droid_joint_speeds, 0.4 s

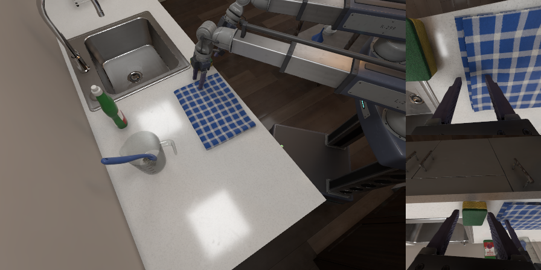R joints 4 116 97 29 -67 -48, 761 -116 968, 42 41 -81, -63 78 8, 60. L joints -11 160 160 -8 -82 53, 795 54 927, 16 11 -98, -66 76 -2, 50. Torso joints 672. Camera 604 637 1623, 13 -42 -90, -97 -25 -2

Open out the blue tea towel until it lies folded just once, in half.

[0.00, 0.000, 0.000, 0.00, 0.00, 0.00, 0.25, 0.02, -0.006, -0.006, 0.03, 0.01, -0.02, 0.57, 0.000]
